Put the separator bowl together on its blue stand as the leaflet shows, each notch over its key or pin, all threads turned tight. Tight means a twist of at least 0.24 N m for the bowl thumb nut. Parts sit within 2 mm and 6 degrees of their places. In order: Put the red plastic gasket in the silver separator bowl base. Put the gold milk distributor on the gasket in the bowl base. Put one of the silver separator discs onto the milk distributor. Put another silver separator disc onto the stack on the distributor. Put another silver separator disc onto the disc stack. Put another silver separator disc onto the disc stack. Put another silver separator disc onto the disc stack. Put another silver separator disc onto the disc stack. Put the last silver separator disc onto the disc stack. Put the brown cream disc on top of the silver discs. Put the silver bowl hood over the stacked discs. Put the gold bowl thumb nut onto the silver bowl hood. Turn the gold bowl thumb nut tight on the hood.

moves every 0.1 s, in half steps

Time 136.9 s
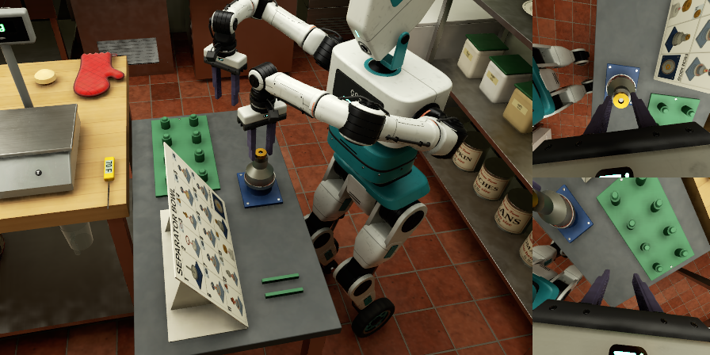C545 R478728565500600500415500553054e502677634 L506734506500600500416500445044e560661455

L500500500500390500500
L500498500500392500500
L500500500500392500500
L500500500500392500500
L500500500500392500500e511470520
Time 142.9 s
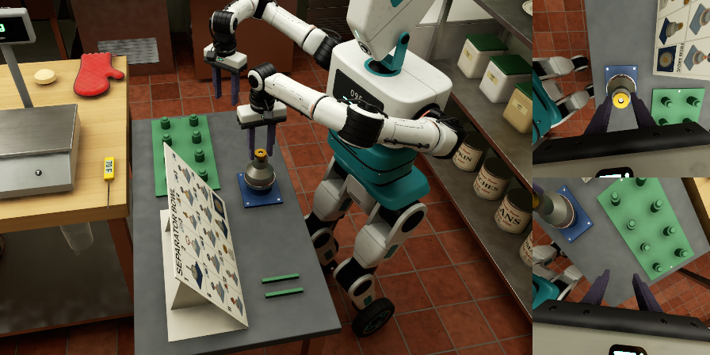C545 R478727564500600500415500553054e502677634 L506735507500600500409500458044e560663455

L500500500500390500500
L500500500500392500500
L500498500500392500500
L500500500500392500500e510472515
L500500500500390500500
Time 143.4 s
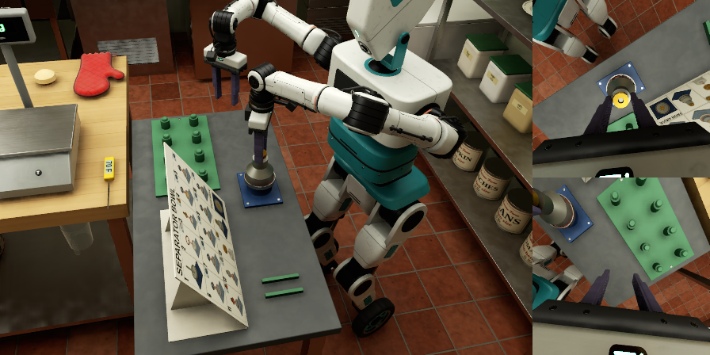C545 R478727564500600500415500553054e502677634 L506735506500600500491500400044e562656458

L500500500500390500500
L500500500500392500500
L500500500498392499500
L500500500498392499500
L500500500500392500500e513470528
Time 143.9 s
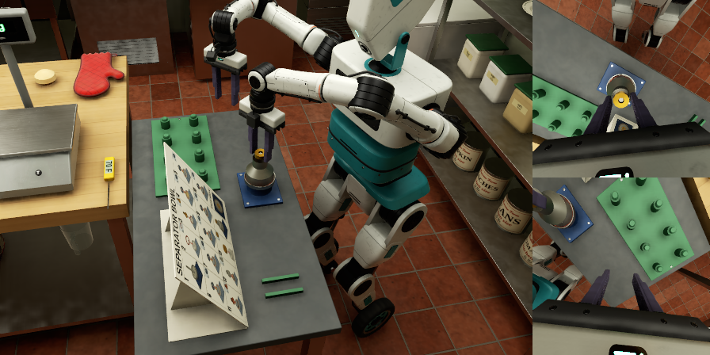C545 R478727565500600500415500553054e502677634 L506735507500600500582500442044e564649463

L500500500500390500500
L502498501500390500500
L500498500500392500500
L500500500500400500500
L500500500500438500500
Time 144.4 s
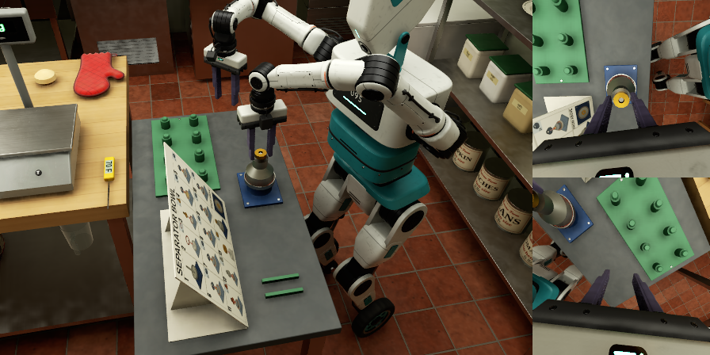C545 R478727564500600500415500553054e502677634 L506734506500600500592500540044e568642472

L500500500500480500500
hold
L500500500500500500500
hold
L500500500500502500460
L500500500500506500460
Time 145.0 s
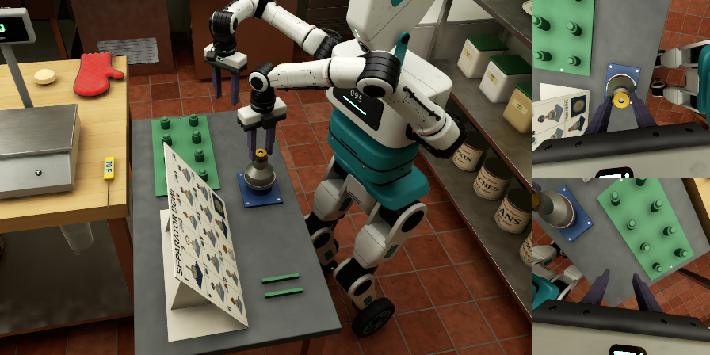C545 R478727565500600500415500553054e502677634 L506735507500600500588500548044e568642473

L500500500500516500460
L500500500500554500500
L500500500500592500490
L500500500500606500490
L500500500500608500490
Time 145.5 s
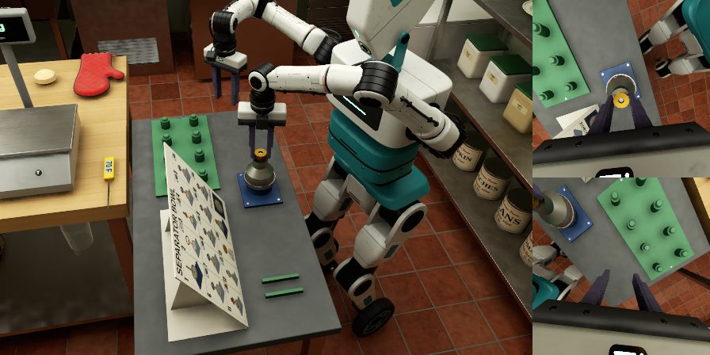C545 R478727564500600500415500553054e502677634 L506735507500600500599500489035e566646467

L500500500500610500500
L500500500500608500500
L500500500500608500500e491522479
L500500500500610500500
L500500500500610500500
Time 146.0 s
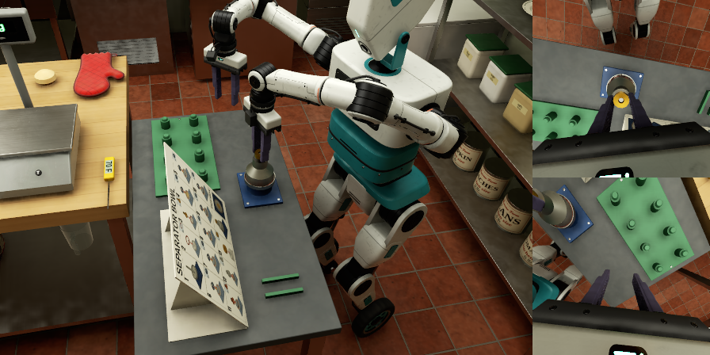C545 R478727565500600500415500553054e502677634 L506735507500600500540500409035e563653460

L500500500500608500500
L500500500500608500500
L501500498500610500500
L501500498500610500500e495520488
L501500498500608500500
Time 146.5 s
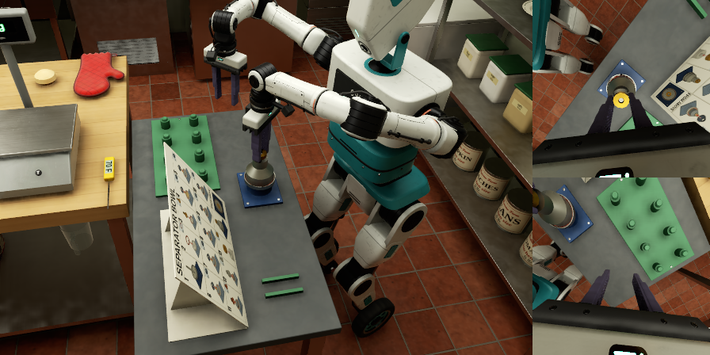C545 R478728565500600500415500553054e502677634 L506735507500600500441500419035e561660456

L501500498500608500500
L501500498500610500500
L501500498500610500500
L501500498500608500500
L501500498500608500500e495516495
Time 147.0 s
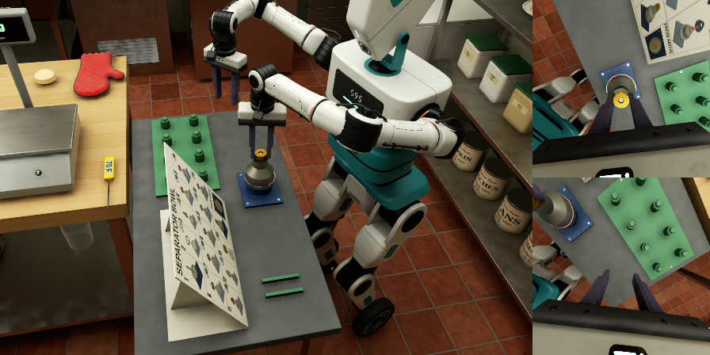C545 R478727565500600500415500553054e502677634 L506735507500600500401500510035e559667453

L501500498500610500500
L501500498500610500500
L499500498500608500500
L499500498500608500500
L499500498500610500500
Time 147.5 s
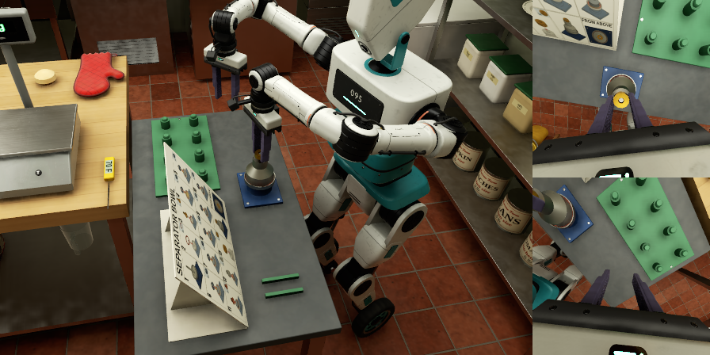C545 R478727565500600500415500553054e502677634 L506735507500600500459500591035e557672452

L499500498500610500500e496512499
L498500499500600500510
L498500499500556500509
L498500499500504500500
L498500499500450500500
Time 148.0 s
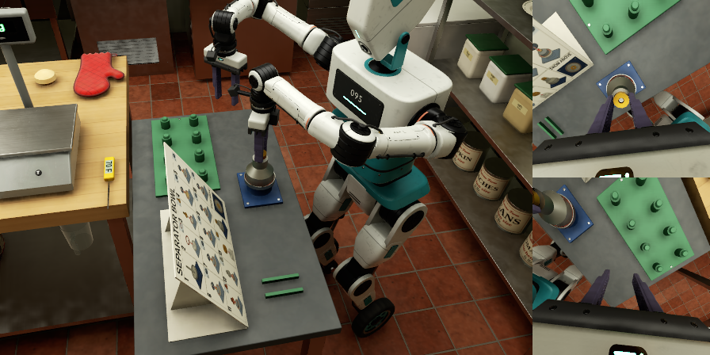C545 R478727565500600500415500553054e502677634 L506735506500600500522500598043e557674451

L500500500500408500500
L502500501500392500500
L501500502500392500500e505478505
L501500502500392500500
L500500500500390500500
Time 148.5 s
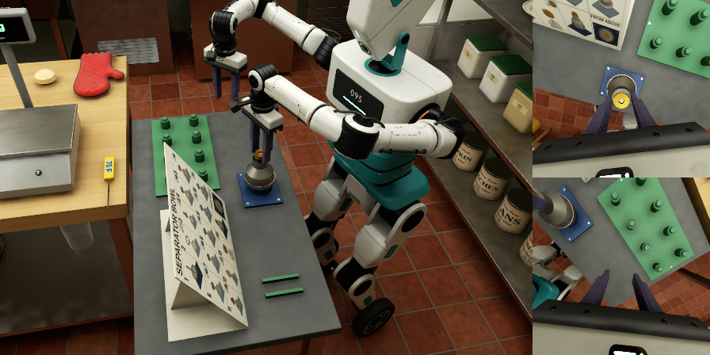C545 R478727564500600500415500553054e502677634 L506735507500600499432500573044e558670452

L500500500502390501500
L500498500502392501500
L500500500500392500500e507478506
L500500500500390500500
L500500500500390500500
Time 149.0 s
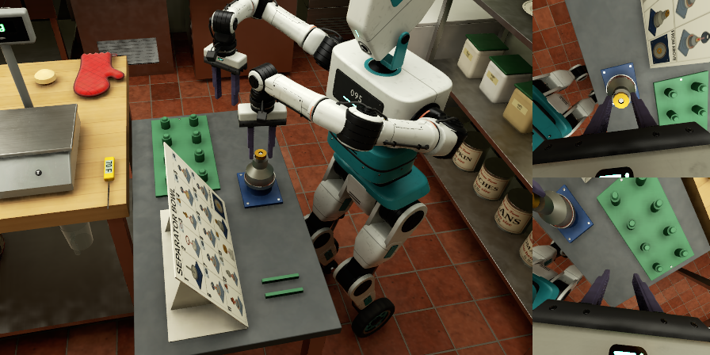C545 R478727565500600500415500553054e502677634 L506735507500600500403500478044e559664454

L500500500500392500500
L500500500500392500500e509474511
L500500500500392500500
L500500500500390500500
L500500500500390500500
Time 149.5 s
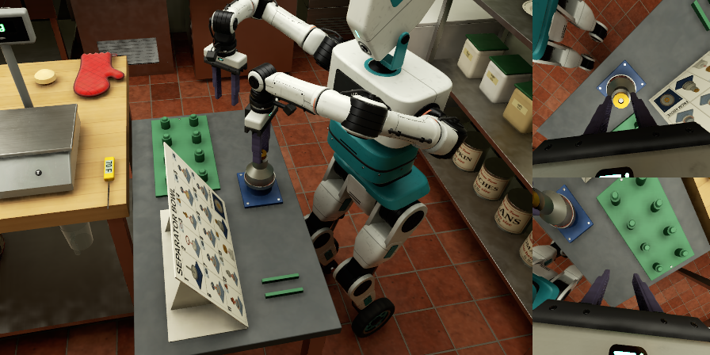C545 R478727565500600500415500553054e502677634 L506735507500600500470500404044e561658457

L500500500500392500500
L500500500500392500500e512470518
L500500500500392500500
L500498500500392500500
L500500500500390500500
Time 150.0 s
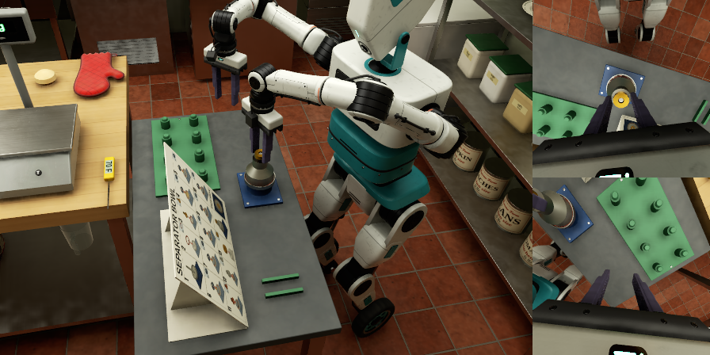C545 R478727565500600500415500553054e502677634 L506735506500600500568500426044e564651462

L500500500500390500500
L500500500498392499500
L500500500498392499500
L499498502500392500500
L500498500500398500500
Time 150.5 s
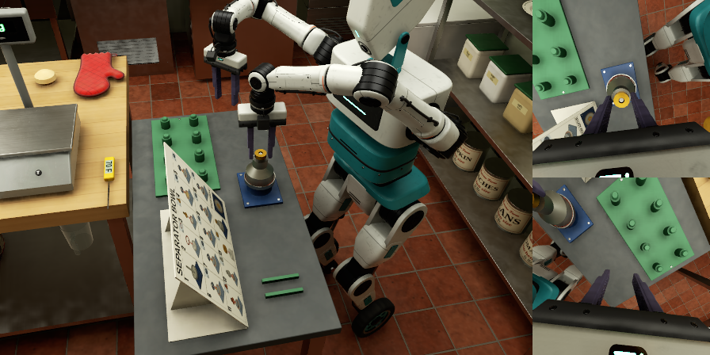C545 R478727565500600500415500553054e502677634 L506735507500600500598500522044e567645469

L500500500500438500500
L500500500500480500500
hold
hold
L502500501500506500460
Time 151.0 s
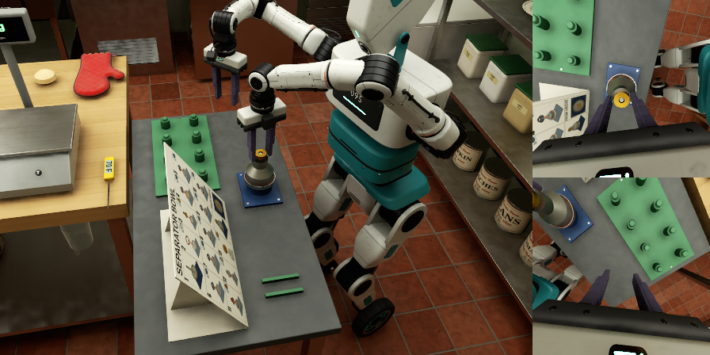C545 R478727564500600500415500553054e502677634 L506735506500600500588500548044e568643471

L500500500500518500460
L500500500500554500460e495508488
L500500500500590500500
L500500500500606500460
L500500500500608500500
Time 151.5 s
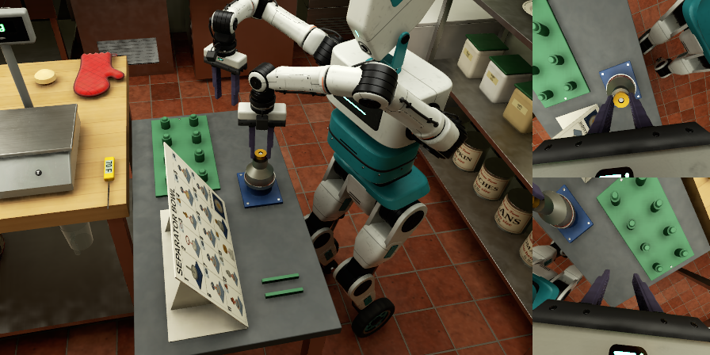C545 R478727564500600500415500553054e502677634 L506735506500600500599500489035e566646467

L500500500500610500500
L500500500500610500500
L500500500502608501500
L500500500500608500500
L500500500500610500500e492522483
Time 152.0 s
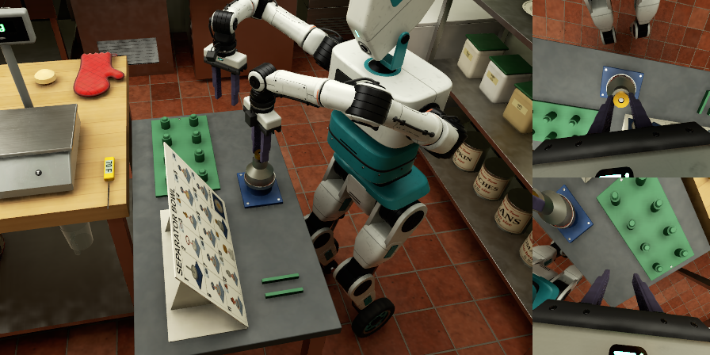C545 R478727565500600500415500553054e502677634 L506735507500600500541500409035e563654459

L500500500500610500500
L500500500500608500500
L501500498501608498500
L501500498501608498500
L501500498500608500500
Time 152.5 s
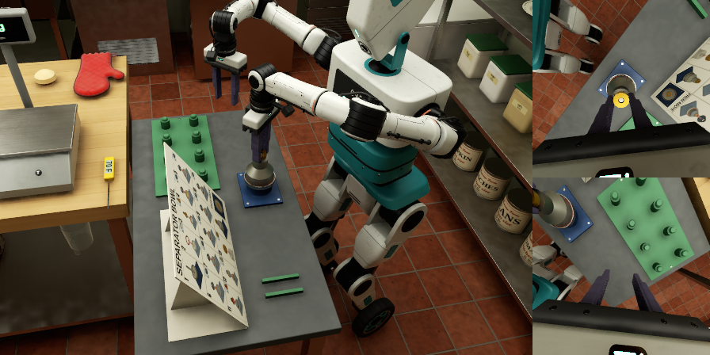C545 R478727565500600500415500553054e502677634 L506735507500600500441500419035e560661455

L501500498500610500500e494520490
L501500498500610500500
L501500498500608500500
L501500498500608500500
L501500498500610500500
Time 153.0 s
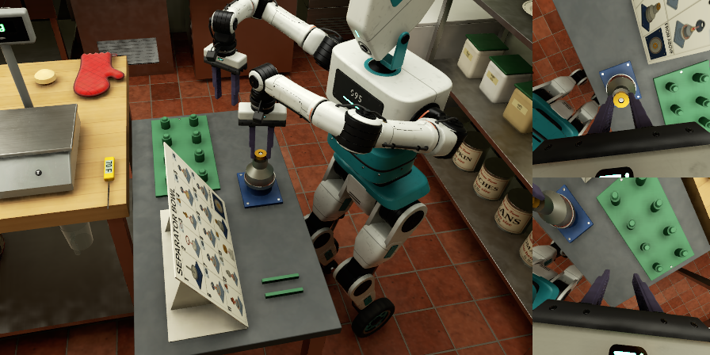C545 R478727565500600500415500553054e502677634 L506735507500600500401500510035e558667453

L499500498500610500500e497514497
L499500498500608500500
L499500498500608500500
L499500498500610500500
L499500498500610500500
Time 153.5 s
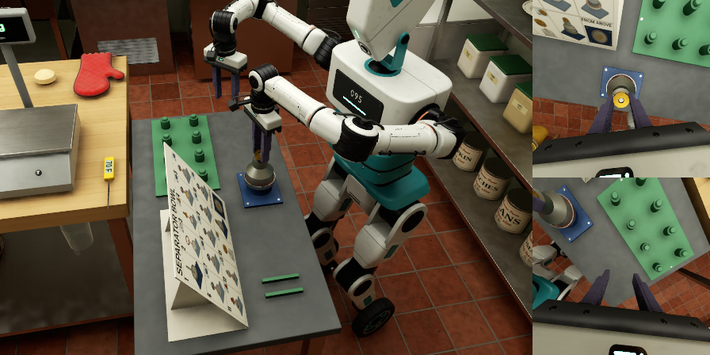C545 R478727565500600500415500553054e502677634 L506735507500600500459500591035e557672452

L499500498500608500500
L498500499500600500510
L498500499500558500509
L498500499500504500500
L498500499500448500500e504486501
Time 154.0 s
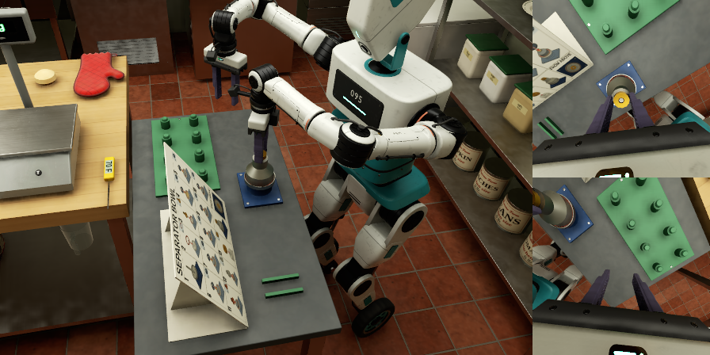C545 R478727564500600500415500553054e502677633 L506735506500600500522500598045e556675451

L500500500500410500500
L502500501500394500500
L501500502500392500500
L499500502500392500500
L500500500500392500500
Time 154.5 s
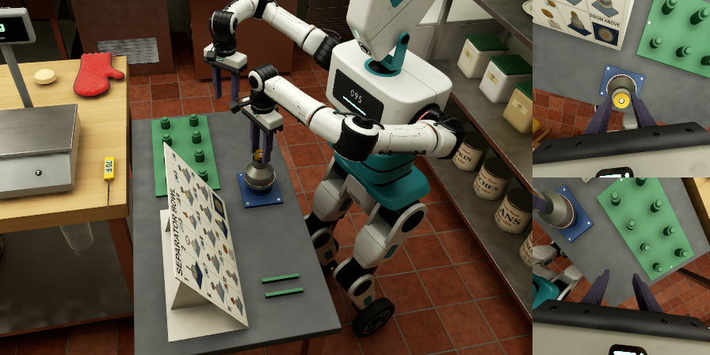C545 R478727564500600500415500553054e502677634 L506735506500600500433500574044e557671452

L500500500500390500500e505480505
L500500500500390500500
L500500500502392501500
L500500500502392501500e507478504
L500500500500392500500
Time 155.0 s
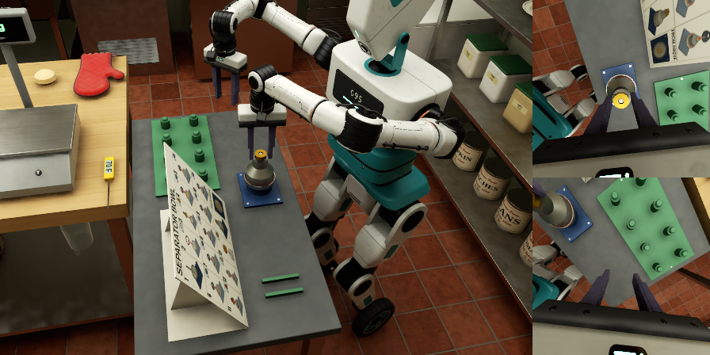C545 R478727564500600500415500553054e502677634 L506735506500600500402500479044e559665453

L499500502500392500500
L500500500500392500500
L501498498500392500500
L500500500500392500500e509472513
L500500500500392500500
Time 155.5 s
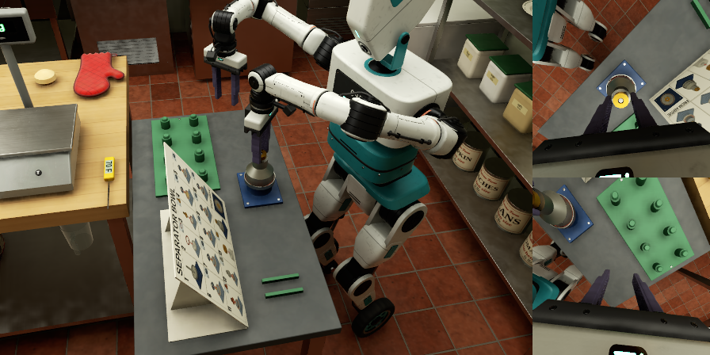C545 R478727564500600500415500553054e502677634 L506735506500600500469500405044e561659456

L500500500500392500500
L501500502500392500500
L502500501500390500500
L500500500500390500500
L500500500500392500500e512472526
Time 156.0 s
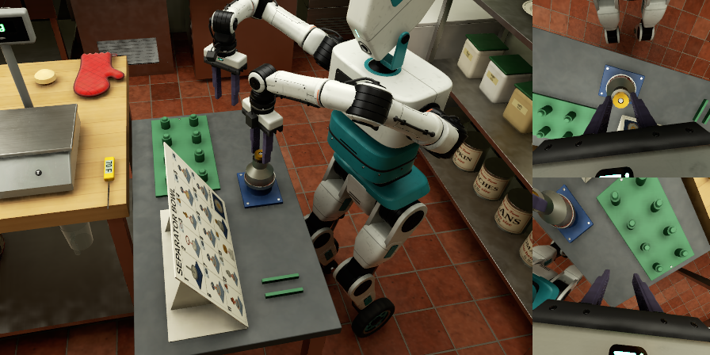C545 R478727565500600500415500553054e502677634 L506735507500600500567500425044e563652460

L500498500500392500500
L500498500500392500500
L500500500500392500500
L500500500498392499500
L500500500500400500500
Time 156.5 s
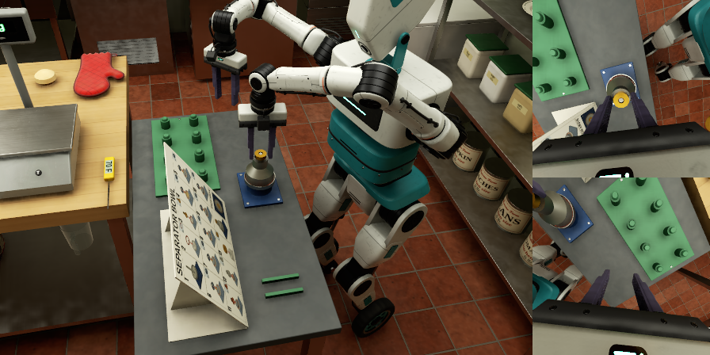C545 R478727564500600500415500553054e502677634 L506735506500600500598500520044e567645469

L500500500500438500500
hold
L500500500500498500500
L500500500
L500500500500502500460
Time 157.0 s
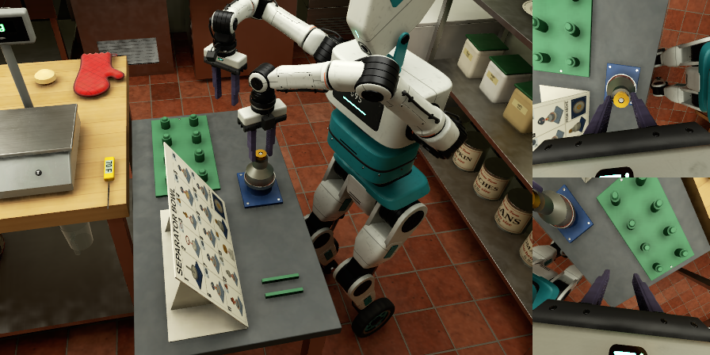C545 R478727564500600500415500553054e502677634 L506735507500600500589500546044e567643471

L500500500500506500460
L500500500500516500460
L500500500500552500465
L500500500500590500500
L500500500500606500500
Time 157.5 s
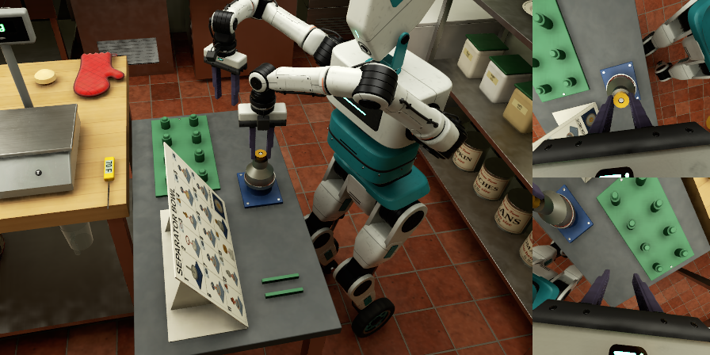C545 R478727564500600500415500553054e502677634 L506735507500600500600500498034e566646467

L500500500500608500500
L500500500501608498500
L500500500501604498500e491522481
L500500500500578500500
L500500500500550500500
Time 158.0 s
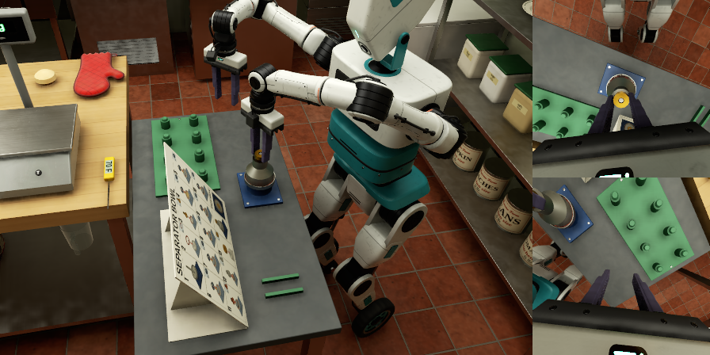C545 R478727565500600500415500553054e502677634 L506735507500600500562500422034e563652461

L500500500500538500500
L500500500500536500500
L500500500500536500500
L500500500500540500500
L500500500500566500500
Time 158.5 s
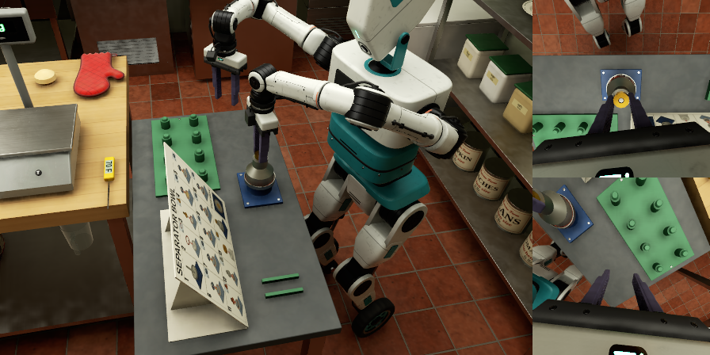C545 R478727565500600500415500553054e502677634 L506735507500600500527500404034e562655459

L500500500500588500500
L501500498500574500500
L501500498500550500500
L501500498500538500500
L501500498500536500500
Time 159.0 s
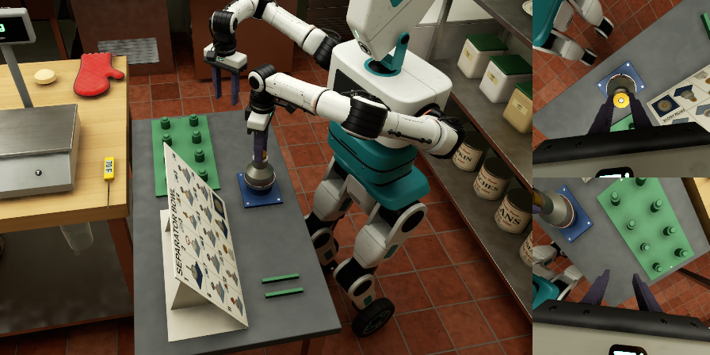C545 R478727565500600500415500553054e502677634 L506735507500600500470500405034e561659456

L501500498500536500500
L501500498500540500500
L501500498500566500500
L501500498500592500500e496514493
L501500498500604500500
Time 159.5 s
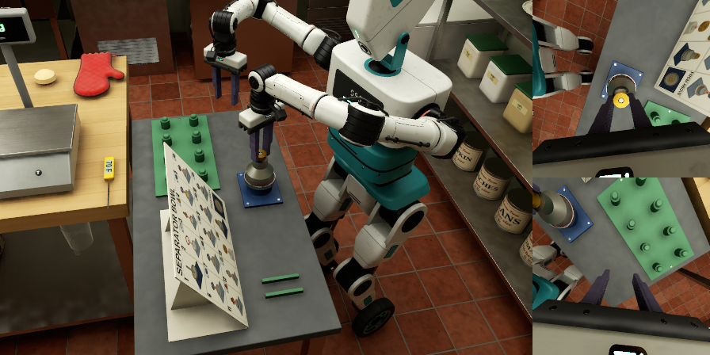C545 R478727565500600500415500553054e502677634 L506735507500600500419500441034e560663455

L501500498500608500500
L501500498500608500500
L501500498500608500500
L501500498500608500500
L501500498500608500500
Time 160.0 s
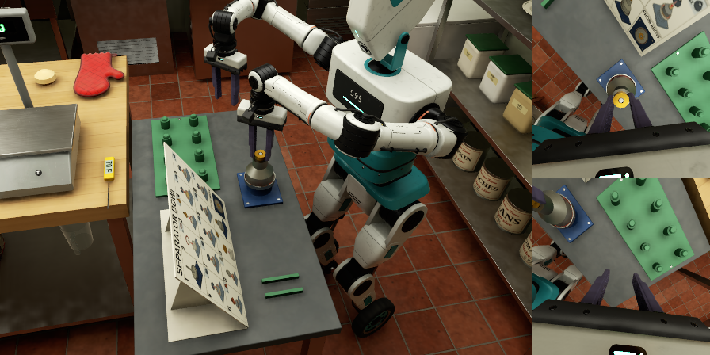C545 R478727565500600500415500553054e502677634 L506736507500600500408500540034e558669452

L499500498500608500500e497512497
L499500498500606500500
L499500498500586500500
L499500498500566500500
L499500498500558500500
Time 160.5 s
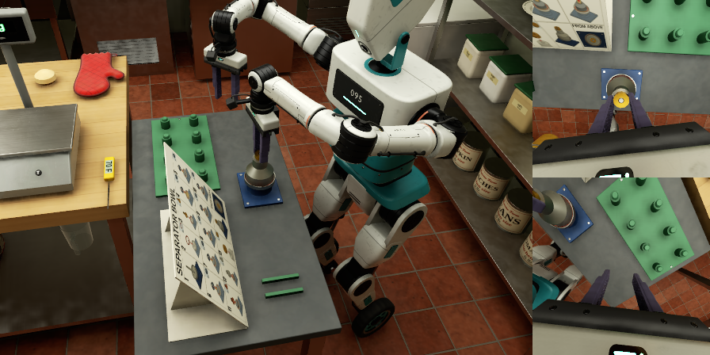C545 R478727565500600500415500553054e502677634 L506736507501600500467500594034e557673452

L499500498500556500500
L500500500500496500500
hold
hold
hold
hold
